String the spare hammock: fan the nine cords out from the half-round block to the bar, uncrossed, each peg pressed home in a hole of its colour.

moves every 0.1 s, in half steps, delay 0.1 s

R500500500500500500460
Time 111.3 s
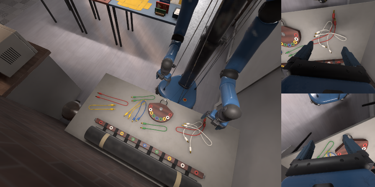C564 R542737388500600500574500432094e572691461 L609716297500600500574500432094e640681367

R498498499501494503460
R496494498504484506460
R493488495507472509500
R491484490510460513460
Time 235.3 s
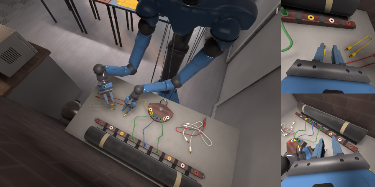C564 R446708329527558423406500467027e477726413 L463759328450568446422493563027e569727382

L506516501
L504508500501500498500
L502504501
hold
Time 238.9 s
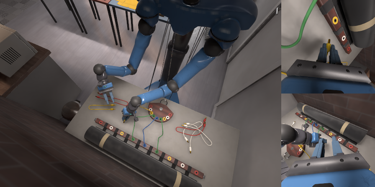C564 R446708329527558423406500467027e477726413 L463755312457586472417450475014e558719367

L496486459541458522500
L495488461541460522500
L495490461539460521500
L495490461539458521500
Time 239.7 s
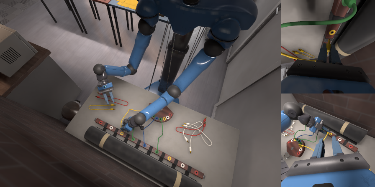C564 R446708329527558423406500467027e477726413 L461751294440580492473470409014e556710351

L496506470539460521500
L497512477532466516500
L498518484525474513500
L499520493514484508500
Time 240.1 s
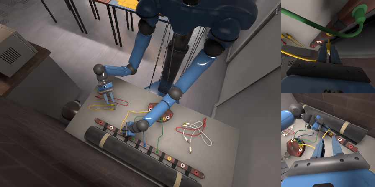C564 R446708329527558423406500467027e477726413 L460753288431572495502495400014e558708347

L502522496506494502500
L501516498
L500506500500500500500
hold
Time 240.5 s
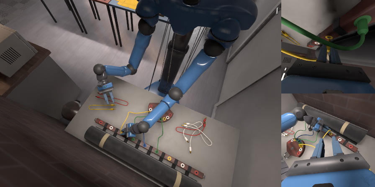C564 R446708329527558423406500467027e477726413 L460757287430571495507500400014e558708346

hold
hold
hold
hold
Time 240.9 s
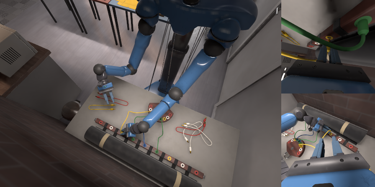C564 R446708329527558423406500467027e477726413 L460757287430571495507500400014e558708346

hold
hold
hold
L500502500
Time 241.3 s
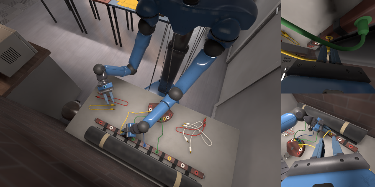C564 R446708329527558423406500467027e477726413 L460757287430571495507500400014e558708346

L501506498501500503500
L501508498
L500510500
L499510502
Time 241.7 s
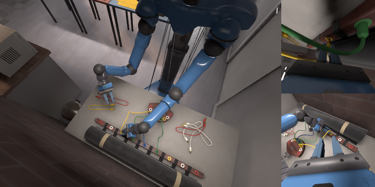C564 R446708329527558423406500467027e477726413 L460759287429570495507500400014e558708346

L500508500
hold
hold
L500514500498490499500
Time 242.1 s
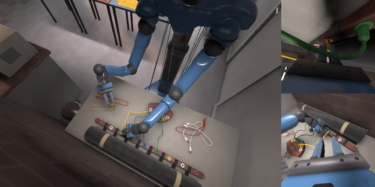C564 R446708330527558423406500467027e477726413 L459760287429570496507501400014e558707345

L500526500498486499500
L500532500499506497500
L501530498501526494500
L503534499501504494500
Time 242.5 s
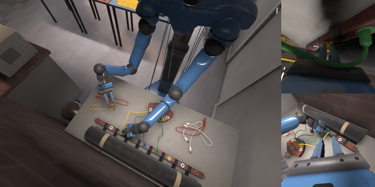C564 R446708330527557423406500467027e477726413 L459763287428570496506500400014e557707346

L504534500501478494500
L504532502501490494500
L502522501502514494500
L503514499502512496500
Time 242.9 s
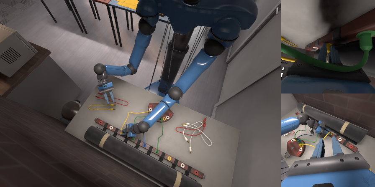C564 R446708330527557423406500467027e477726413 L459764287429570494508500400014e557707346

L503504499501500498500
L502502501501496498500
hold
hold
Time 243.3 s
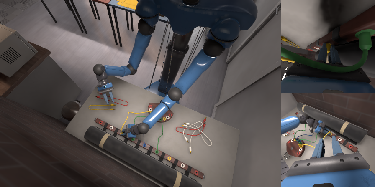C564 R446708329527558423406500467027e477726413 L459764287429570496506500400014e557706345

hold
hold
hold
L503498499
L503494499
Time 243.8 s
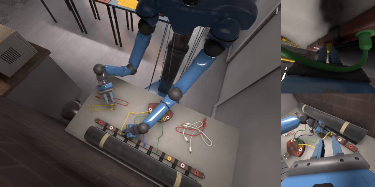C564 R446708329527558423406500467027e477726413 L459764287429570496506500400014e557706345

hold
hold
hold
L502494501500500500513
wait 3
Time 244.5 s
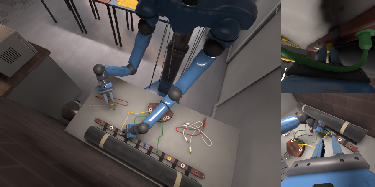C564 R446708329527558423406500467027e477726413 L459764287429571496506500400014e557706345

hold
hold
hold
hold
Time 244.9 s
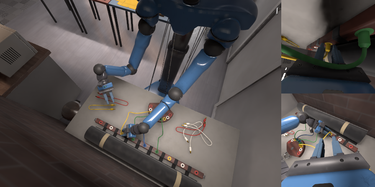C564 R446708329527558423406500467027e477726413 L460763287429571496506500400027e557706345

R494498508498502499500 L504496500
R482492523494506498500 L515488500
R470484539490510498500 L530474502
R458478556488512497500 L545460506
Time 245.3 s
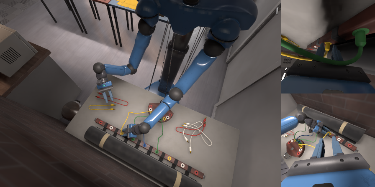C564 R443707333525555421405500470027e477727415 L462762287429571496506500400027e559708346

R449474567488512497500 L556442502497498503500
R442474573488512497500 L560424491493496506500
R447476568488512497500 L544418493
R456480557488512497500 L513426506503502497500
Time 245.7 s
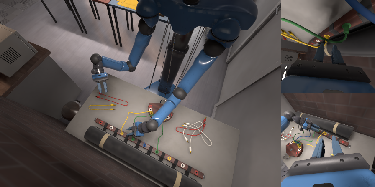C564 R432701348519547414402500479027e475728422 L474748287428569492508497400027e568717351

R469488537491510496500 L493448512507504494500
R485496515496504498500 L491474507
hold
hold
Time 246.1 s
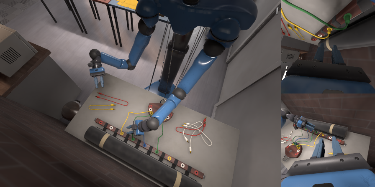C564 R426699355515542410401500484027e474728427 L473738288430571495507500400027e567715349

hold
hold
R500498500 B500499500
B500495500
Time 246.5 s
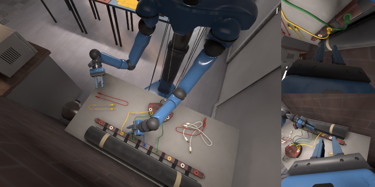C564 R426699354515542411401500484027e474728426 L474738288429571495507500400027e567715349

B500488500
B500479500
B500470500
B499463500
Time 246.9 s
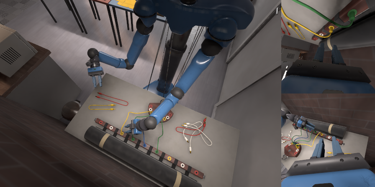C564 R421699357515542411401500484027e469728428 L469738291429570496507500400027e562715351

B499457500
B500452500
B500449501
B500447501
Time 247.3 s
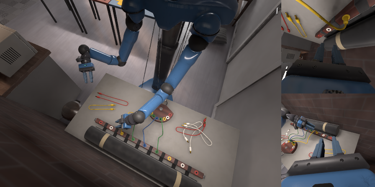C564 R403699366515542411401500484027e453728437 L450738300429571495507500400027e546715359

B499446500
B499446500
B499448500
B500451500
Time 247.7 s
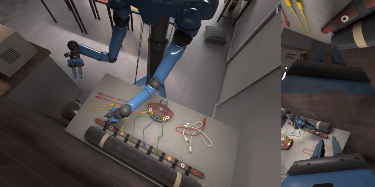C564 R381699376515542411401500484027e431728447 L428738310430571495507500400027e524715370

B500455500
B500462501
B500468501
B500476500
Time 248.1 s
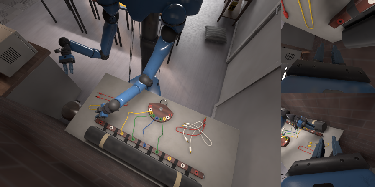C564 R364700384515542411401500483027e413728456 L411739319430571495507500400027e506715379

B500484500
B500493500
hold
hold
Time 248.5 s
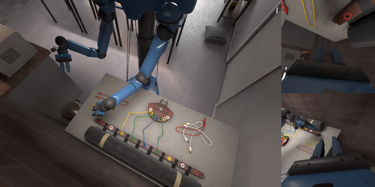C564 R358699387515542411401500483027e406728459 L406738321430571495507500400027e499715382

L504500500502490501500 B500500500
L504502502506476501500
L503506503509464499500
L506506502511454500500
